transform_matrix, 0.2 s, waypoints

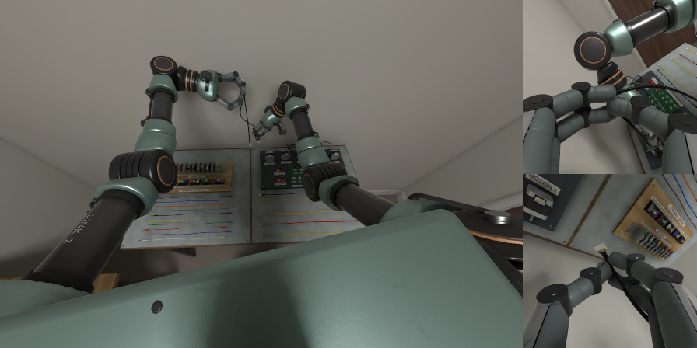R 644 -122 240, 13 46 -88, -48 80 35, 0, tips 0 -6 145, 12 7 147, -12 4 146. L 630 -76 454, -20 -94 -28, -72 34 -61, 0, tips 0 6 129, 12 -3 130, -12 -3 130. Base. Camera 122 -15 812, 49 -11 -86, -22 -98 0
right matrix: -0.866 -0.484 0.127 0.644 -0.379 0.800 0.465 -0.122 -0.327 0.354 -0.876 0.240; gripper: 0.000; thumb: 0.000 -0.006 0.145; index: 0.012 0.007 0.147; middle: -0.012 0.004 0.146
left matrix: -0.666 -0.718 -0.204 0.630 -0.079 0.340 -0.937 -0.076 0.742 -0.608 -0.283 0.454; gripper: 0.000; thumb: 0.000 0.006 0.129; index: 0.012 -0.003 0.130; middle: -0.012 -0.003 0.130
base: 0.000 0.000 0.000

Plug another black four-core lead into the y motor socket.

right matrix: -0.912 -0.361 0.193 0.644 -0.248 0.862 0.441 -0.140 -0.326 0.355 -0.876 0.236; thumb: 0.000 -0.001 0.143; index: 0.012 0.002 0.145; middle: -0.012 0.003 0.145
left matrix: -0.664 -0.726 -0.180 0.632 -0.102 0.326 -0.940 -0.074 0.741 -0.605 -0.290 0.439; gripper: 0.001; thumb: 0.000 -0.008 0.118; index: 0.012 0.010 0.122; middle: -0.012 0.009 0.122
